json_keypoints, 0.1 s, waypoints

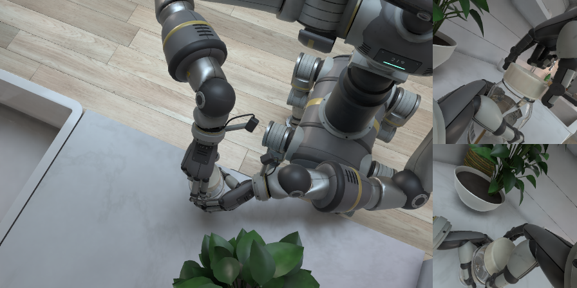R 580 -277 1067, -1 0 -100, 100 9 -1, 73, tips 13 -4 104, 20 82 105, 5 82 105, -8 34 55, -18 33 50. L 576 -284 995, -13 -93 -34, -99 14 0, 73, tips 13 2 105, 17 -87 103, 3 -80 107, -10 -81 103, -23 -82 89. Camera 826 -140 1935, -34 -16 -93, -41 91 0
{"right": {"points": [580.9, -277.0, 1186.5, 533.6, -281.5, 1066.8, 626.7, -273.4, 1066.2], "thumb": [12.9, -3.8, 104.1], "index": [19.9, 82.4, 105.0], "middle": [5.4, 82.0, 105.0], "ring": [-8.1, 34.0, 55.5], "little": [-17.9, 32.8, 49.7]}, "left": {"points": [591.7, -172.7, 1035.6, 530.1, -278.0, 994.8, 622.2, -290.9, 995.1], "thumb": [13.2, 1.8, 105.3], "index": [17.3, -87.3, 103.5], "middle": [3.2, -80.4, 106.7], "ring": [-10.4, -81.0, 103.0], "little": [-23.1, -81.6, 89.1]}}

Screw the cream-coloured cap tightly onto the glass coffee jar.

{"right": {"points": [581.1, -279.2, 1185.8, 542.7, -306.6, 1065.9, 618.2, -250.7, 1065.7], "thumb": [13.0, -4.6, 104.2], "index": [19.9, 83.0, 105.0], "middle": [5.0, 82.7, 105.5], "ring": [-8.1, 33.9, 55.2], "little": [-17.7, 32.8, 49.8]}, "left": {"points": [591.8, -173.7, 1034.6, 537.6, -279.9, 993.6, 614.1, -291.0, 994.2], "thumb": [14.4, -24.2, 106.3], "index": [17.6, -75.1, 106.4], "middle": [3.3, -65.6, 106.0], "ring": [-10.6, -76.6, 103.5], "little": [-23.3, -83.0, 88.6]}}
